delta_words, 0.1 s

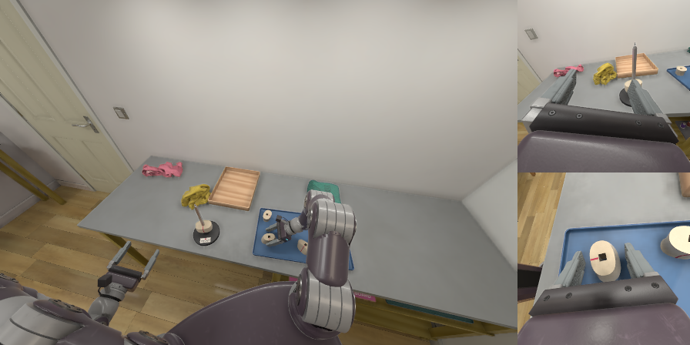R 56 883 433, -74 67 -1, 0 1 100, 73. L -432 653 270, 13 7 99, 92 35 -15, 94. Base. Head -18 43. Camera 920, 0 69 72, 100 0 0

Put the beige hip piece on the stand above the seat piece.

R left 3 down 13 tipaway 0 L right 0 tipaway 0 B500500500
